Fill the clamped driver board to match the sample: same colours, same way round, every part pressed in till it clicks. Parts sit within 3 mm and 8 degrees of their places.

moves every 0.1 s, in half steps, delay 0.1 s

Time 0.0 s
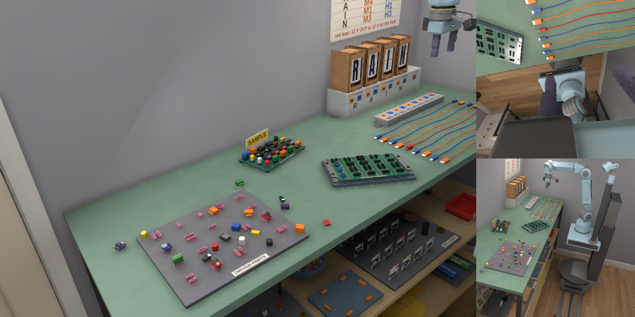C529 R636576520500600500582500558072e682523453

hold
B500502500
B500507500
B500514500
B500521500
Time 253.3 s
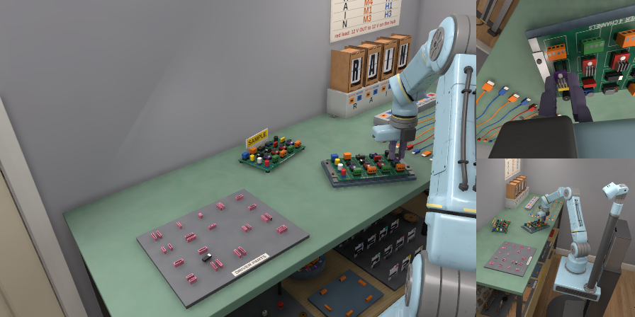C529 R603636484500600500400500493015e596544413

R500508500500502502500
R500518500
R500518500
R500514500
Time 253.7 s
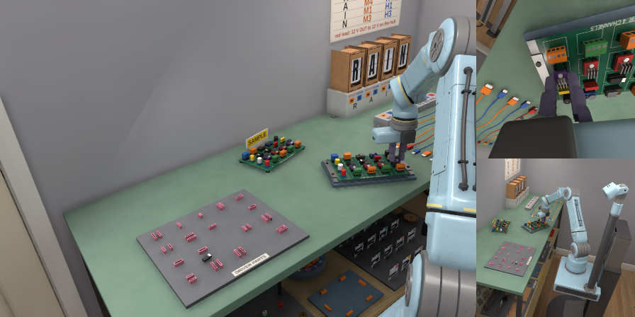C529 R603639484499600500400499494015e596545414

R500512500
R500512500
R500514500
R500518500
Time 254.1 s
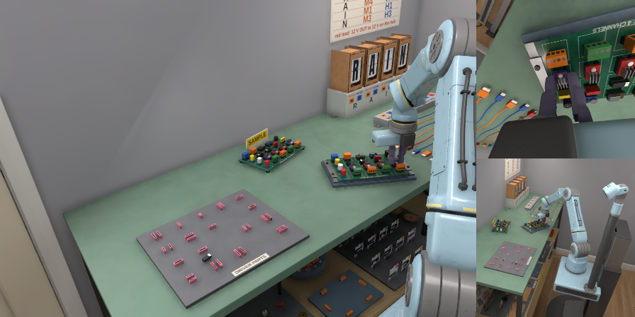C529 R603640484499600500400499494015e596545415

R500520500
hold
hold
R500520500
R500522500
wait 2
R500512500
R500502500
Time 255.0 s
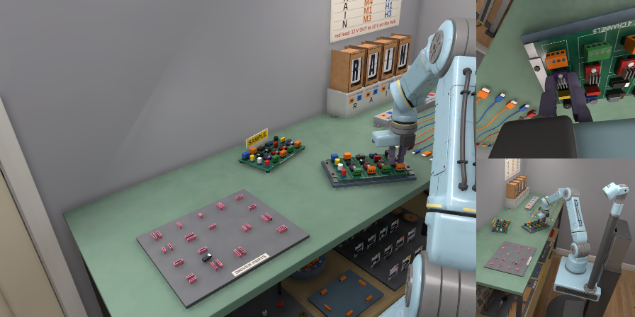C529 R603640484499600500400499494015e596546415

R500500500
hold
hold
R500500500500500500510
R500500500500500500505
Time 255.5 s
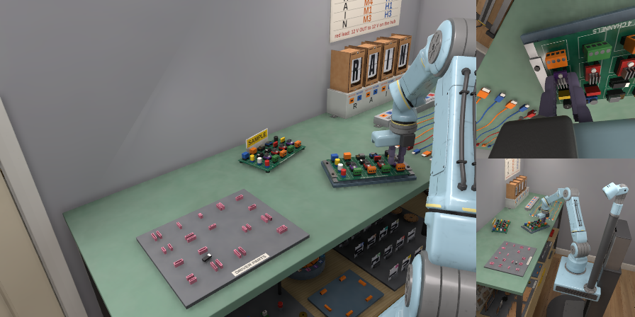C529 R603640484499600500400499494015e596546415

hold
hold
R500500500
R502500500
hold
R502500500
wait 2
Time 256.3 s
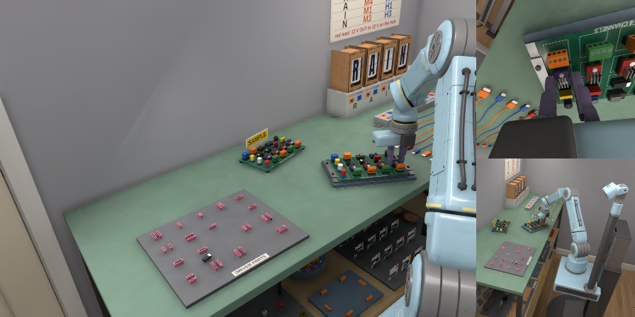C529 R604640484499600500400499494021e596546415

R500488500
R500478500
R500476498
R500480500500500500479
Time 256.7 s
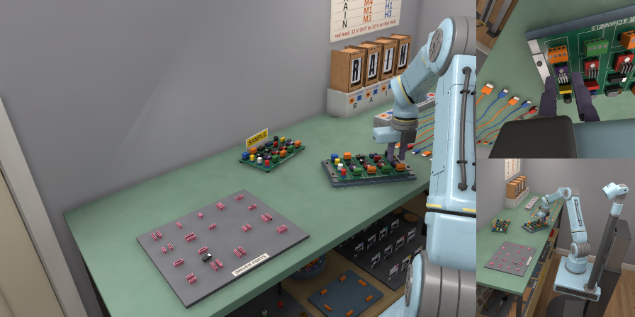C529 R604637484499600500400499494021e596545414

R492488501
R482500499
R486504500
hold
